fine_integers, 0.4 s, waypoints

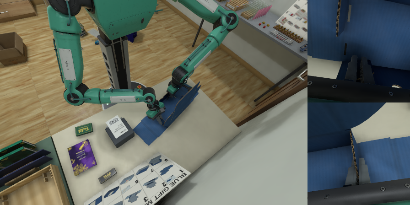R 552 -67 819, 55 10 -83, 17 -99 -1, 3. L 452 107 845, -1 0 -100, 16 -99 0, 8. Base. Camera 749 -364 1613, -36 37 -86, 61 79 9
55182,-6735,81932,-29393,-2492,-9019,262,45237,10662,84497,31278,2449,-162,833,0,0,0

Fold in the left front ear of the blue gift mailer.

55107,-6786,80718,-29245,-2496,-9346,0,44455,9909,84420,31265,2450,-182,923,4,6,-2
